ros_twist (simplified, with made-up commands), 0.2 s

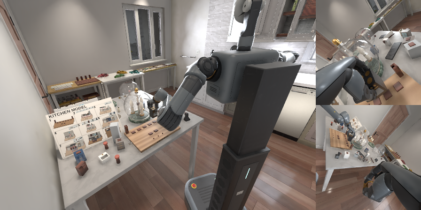R 512 -250 1206, 1 0 -100, 42 91 0, 1, tips 17 35 123, 25 60 124, 6 45 64, -14 43 56. L 408 409 998, 10 7 -99, -91 -39 -12, 45, tips 16 -15 124, 26 -76 125, 6 -76 125, -14 -43 57. Base. Camera -527 587 1524, 87 -20 -45, -25 -97 -5

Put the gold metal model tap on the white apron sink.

right_twist: {linear: {x: -0.001, y: -0.002, z: 0.001}, angular: {x: 0.00, y: 0.00, z: 0.00}}
right_gripper: {position: 0.000}
right_thumb: {thumb_x: 0.000, thumb_y: 0.000, thumb_z: 0.000}
right_index: {index_x: 0.000, index_y: 0.000, index_z: 0.000}
right_middle: {middle_x: 0.000, middle_y: 0.000, middle_z: 0.000}
right_ring: {ring_x: 0.000, ring_y: 0.000, ring_z: 0.000}
left_twist: {linear: {x: 0.001, y: 0.000, z: -0.126}, angular: {x: 0.00, y: 0.00, z: 0.00}}
left_gripper: {position: 0.030}
left_thumb: {thumb_x: 0.000, thumb_y: 0.000, thumb_z: 0.000}
left_index: {index_x: 0.000, index_y: 0.000, index_z: 0.000}
left_middle: {middle_x: 0.000, middle_y: 0.000, middle_z: 0.000}
left_ring: {ring_x: 0.000, ring_y: 0.000, ring_z: 0.000}
cmd_vel: {linear: {x: 0.000, y: 0.000}, angular: {z: 0.00}}
